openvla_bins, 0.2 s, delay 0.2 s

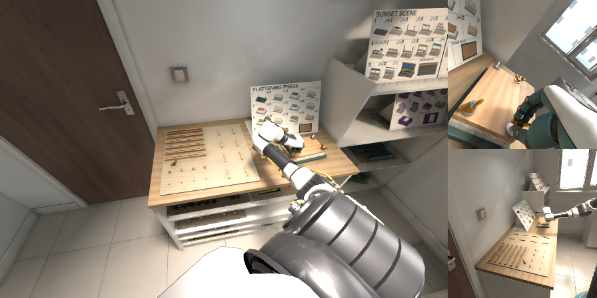R 339 8 843, 27 63 72, 95 -29 -11, 7, tips 15 36 124, 24 58 125, 6 59 124, -10 43 56, -22 42 50. Base. Head -40 46. Camera 707, 0 -69 -73

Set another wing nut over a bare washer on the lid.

129 129 129 126 114 142 0 128 129 127 127 127 128 128 127 128 128 128 128 128 128 128 128 128 128 128 128
